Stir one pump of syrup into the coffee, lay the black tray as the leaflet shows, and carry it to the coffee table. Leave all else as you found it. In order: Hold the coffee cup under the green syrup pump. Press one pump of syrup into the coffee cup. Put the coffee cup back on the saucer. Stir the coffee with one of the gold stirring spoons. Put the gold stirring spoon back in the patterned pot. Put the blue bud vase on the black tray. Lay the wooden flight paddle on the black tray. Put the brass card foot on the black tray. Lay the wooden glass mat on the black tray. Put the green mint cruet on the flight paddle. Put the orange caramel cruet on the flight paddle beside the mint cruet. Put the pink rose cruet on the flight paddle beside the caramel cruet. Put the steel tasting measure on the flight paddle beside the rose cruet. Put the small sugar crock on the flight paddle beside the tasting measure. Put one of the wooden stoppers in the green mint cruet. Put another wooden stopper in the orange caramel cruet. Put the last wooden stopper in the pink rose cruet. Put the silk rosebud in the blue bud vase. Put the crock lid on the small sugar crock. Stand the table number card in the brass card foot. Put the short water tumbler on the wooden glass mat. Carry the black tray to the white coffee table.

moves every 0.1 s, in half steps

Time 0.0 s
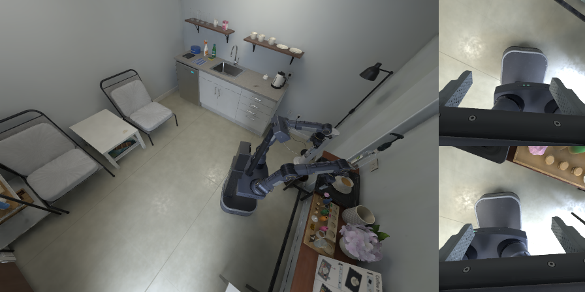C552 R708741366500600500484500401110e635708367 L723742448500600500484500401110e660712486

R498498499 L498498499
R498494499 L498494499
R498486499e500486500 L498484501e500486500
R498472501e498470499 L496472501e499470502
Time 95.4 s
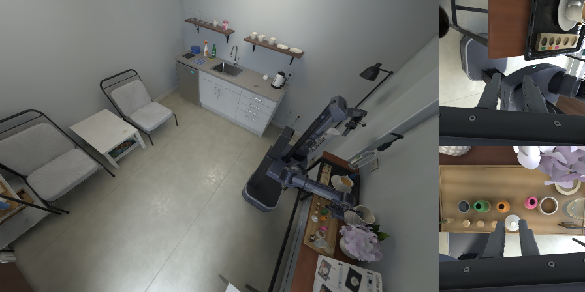C552 R709744305531594486454501411019e630707358 L825740487468582452455443431031e768679499

R448456414492498490500e494520484
R450458415492498490500e499518479
R450458415493496488500e505516474
R447458416493496488500e509516471
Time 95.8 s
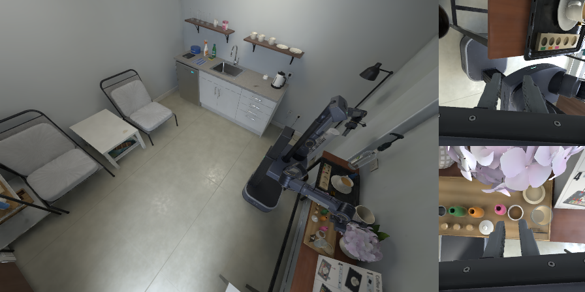C552 R698735286539590483457501410019e630711354 L825740487468582452455443431031e768679499

R443460417494498490500e514514469
R442466421494498492500e517514465
R452492430493498494500e513520466
R468526440495500495500
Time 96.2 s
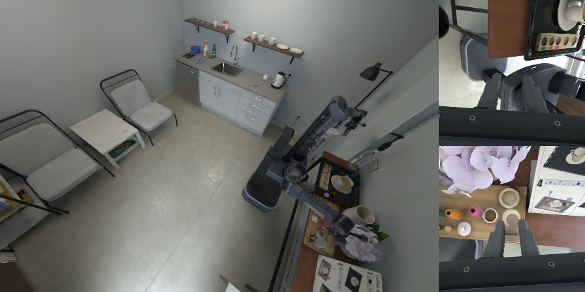C552 R687732270545587480459500409019e633715346 L825740487468582452455443431031e768679500

R503558457
R534580474
R548590481
R551592480
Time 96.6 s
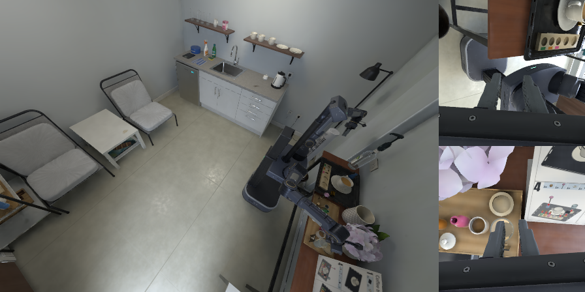C552 R694750263545587479458500409019e632723341 L825740487469582452455443431031e768679500

R549592480
R548590481500500500500e508546469
R548590481
R546588481
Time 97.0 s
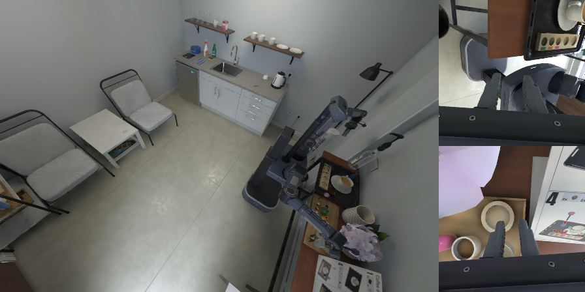C552 R705770258545587480458501409019e634732334 L825740487469582452455443431031e768679500

R537570485
R527550491
R513522497
R502506501
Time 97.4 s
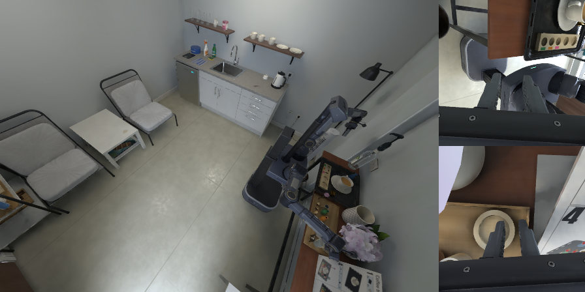C552 R710779256545587480458500409019e637737331 L826740487468582452455443431031e768679500

hold
hold
hold
hold
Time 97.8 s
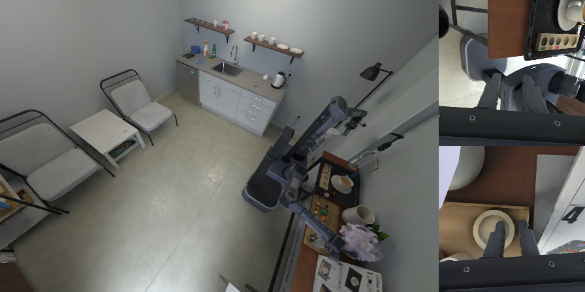C552 R710779256545587480458500409019e637738331 L825740487468582452455443431031e768679500

R499496504
R500496506
hold
hold
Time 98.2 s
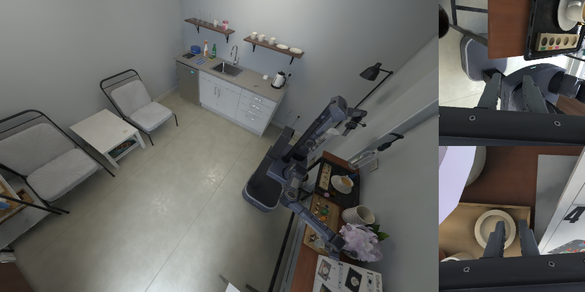C552 R710779257545587480458500409019e637737331 L825740487468582452455443431031e768679500

hold
R499512502502500507500
R502528501506500516500
R504534501508500518500
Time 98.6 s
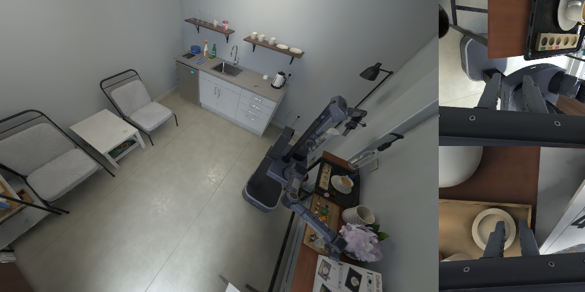C552 R710783256539591482458500409019e639737329 L825740487469582452455443431031e768679500

R502530501508500518500
R499518502505500512500
hold
R497500503
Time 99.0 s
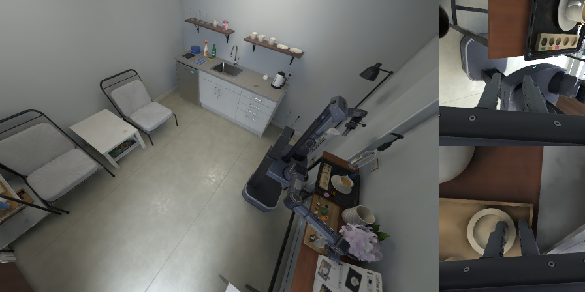C552 R710786256533593485458500409019e643736327 L826740487468582452455443431031e768679500

R497498503500500500481
hold
hold
R499498502
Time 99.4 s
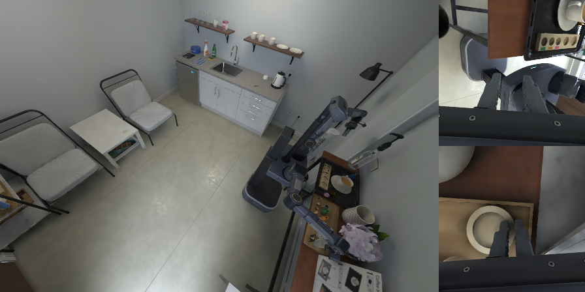C552 R710786256532593485458500409008e643736327 L826740487468582452455443431031e768679500

hold
hold
R499496502499500498500
R500486506493500488500
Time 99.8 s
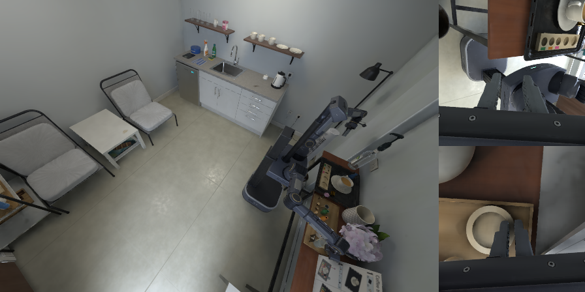C552 R711786256534593484458500409008e643736327 L826740487468582452455443431031e768679500

R502474509490500477500
R501466511485500469500
R503460511486500465500
R498452501486500467500
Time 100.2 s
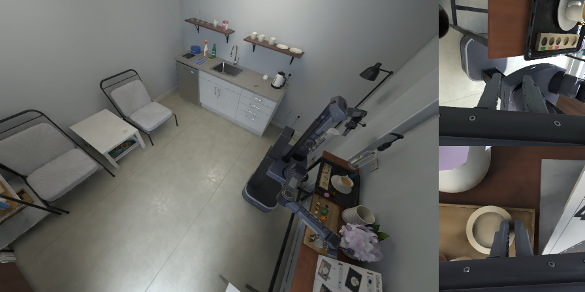C552 R711779258553581476458500409008e633739333 L825740487468582452455443431031e768679500

R492440490489498472500e473528518
R481424477491498479500e493512502
R470412474493498486500e502492501
R460416510497496497500e492470516
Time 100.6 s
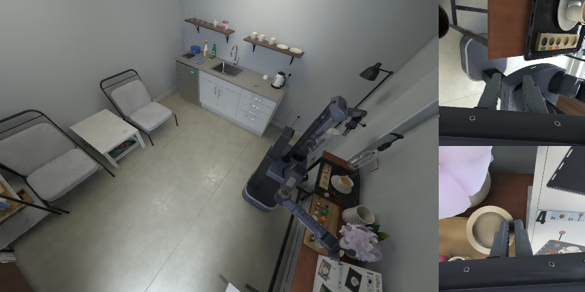C552 R706762254564572472460500409008e630741335 L825740487468582452455443431031e768679500

R456434557502496507500e473460541
R460450589505498512500
R473462603509498515500
R498474605510502517500
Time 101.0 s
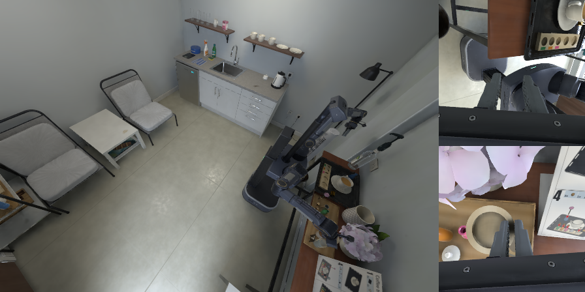C552 R699752272557578475461500408008e624732346 L825740487469582452455443431031e768679500

R520482606510508517500
R544492600511514515500e504438542
R558498596511516515500e517436529
R564500589511516515500e530432520
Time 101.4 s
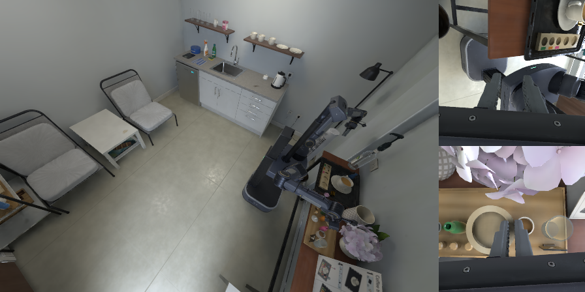C552 R709751293545586476451501413008e624718356 L825740487469582452455443431031e768679500

R566500589511518515500e541428519
R568500590511518515500e550430515
R569502584511516513500e557432511
R573504579510518511500e566432509
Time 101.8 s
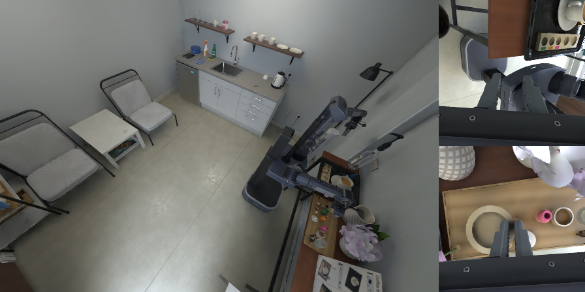C552 R724751311532592477440501420008e634703360 L825740487469582452455443431031e768680500

R577508576508518510500e576432509
R583512571506520508500e589430515
R585514563505520505500e601430524
R589518556503520505500e614430538
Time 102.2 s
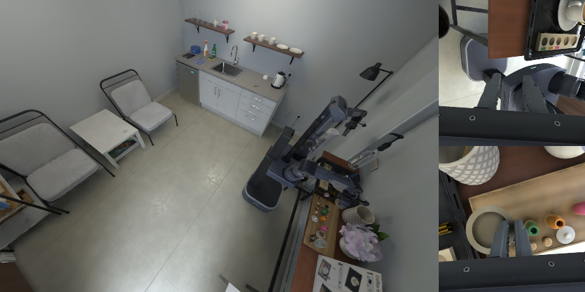C552 R743754325522595477428500430008e653687363 L826740487469582452455443431031e768679500

R591520548501520502500
R595522539500520500500
R601526534499520498500
R600528530497520495500
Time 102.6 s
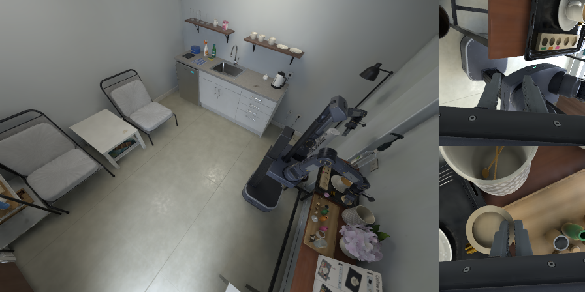C552 R764760334517595473418499442008e683675377 L826740488469582452455443431031e768679500

R601528526497520495500
R601528524497520495500
R595532525497520495500
R581552523497514497500
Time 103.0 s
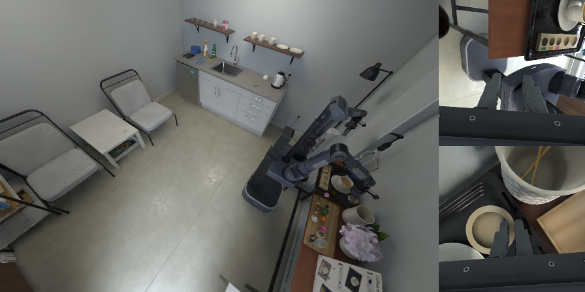C552 R785768340515594469411499455008e711676388 L826740488469582452455443431031e768679500

R558568517
R530568510499498498500
R508554502499496496500
R498530499501496496500
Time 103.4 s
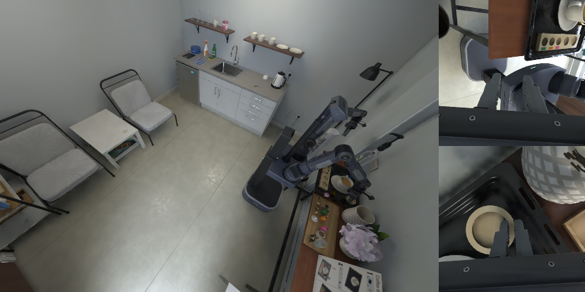C552 R791781342516593468411500455008e724682391 L826740488468582452455443431031e768679500

hold
hold
hold
hold
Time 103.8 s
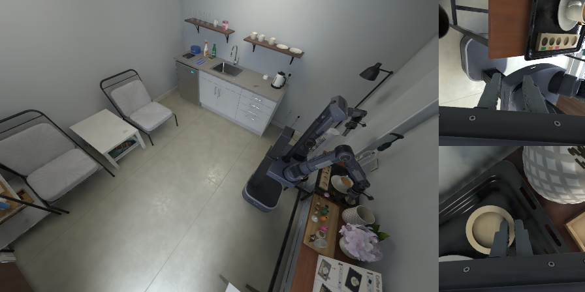C552 R791782342516593468411500454008e725682391 L826740488468582452455443431031e768679500

R497498497
hold
R497500497
hold
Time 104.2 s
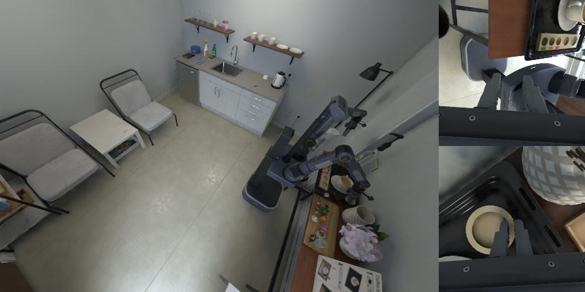C552 R791782341516593468411500454008e725682390 L826740488468582452455443431031e768679500

hold
hold
R496508501
R493518502
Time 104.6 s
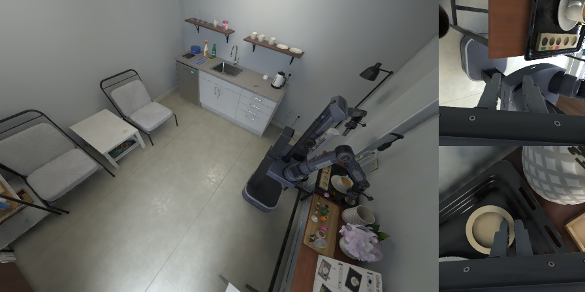C552 R791783341516593468411500454008e725682390 L826740488468582452455443431031e768679500

R495524503
R495522503
R495520503
R496516501500500500510
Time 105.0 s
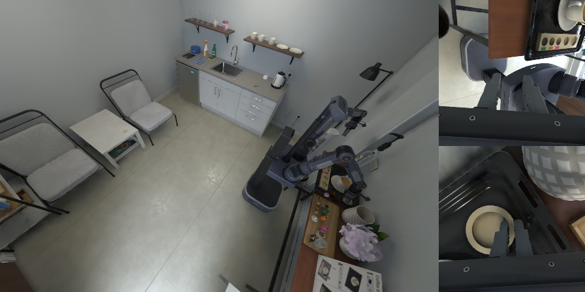C552 R790788342516593468411500454008e728683391 L826740488468582452455443431031e768679500

R498510499
hold
hold
R497498497
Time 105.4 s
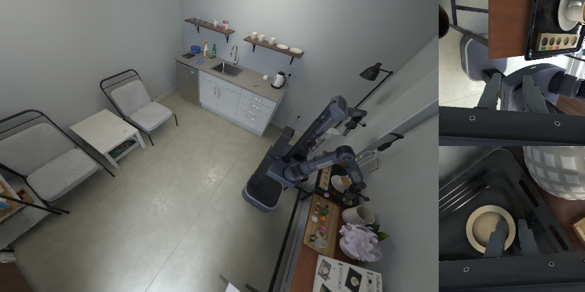C552 R790789342516593468411500454018e728684391 L826740488468582452455443431031e768679500

R496482499
R492462498500500500512
R470454490504506501500
R443458479508512502500
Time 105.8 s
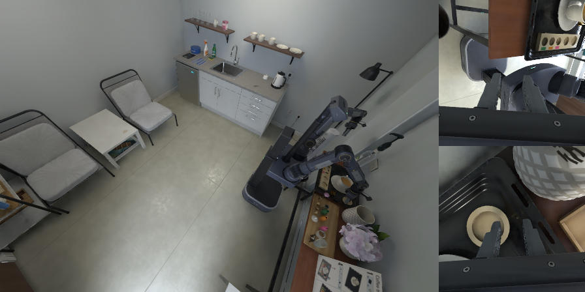C552 R786781341515594470410500457030e723681390 L826740488468582452455443431031e768679500

R419468471512518503500
R407474468515522504500
R403478467517524505500
R403480467517524505500
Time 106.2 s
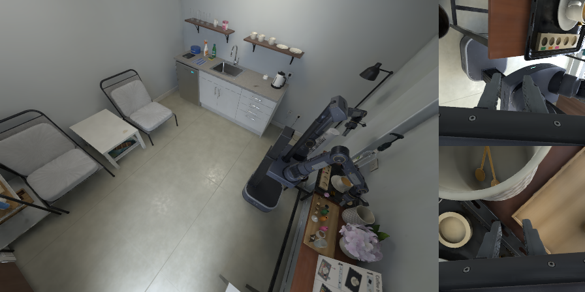C552 R768776334508597479404502472030e709677384 L826740488468582452455443431031e768679500

R403480467517526505500
R403478467517526505500
R405478467517524505500
R403478469515524504500
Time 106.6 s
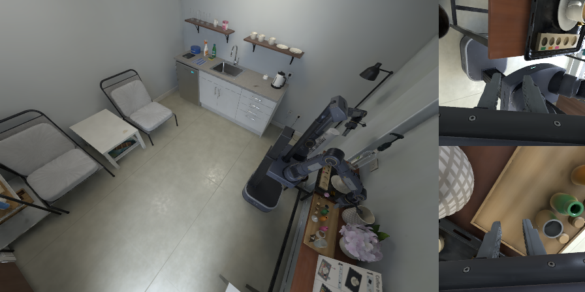C552 R747771327503599490400502490030e695675377 L826740488468582452455443431031e768679500

R407478468514522504500
R411480469514520504500
R430484476510514503500
R449488483507510504500
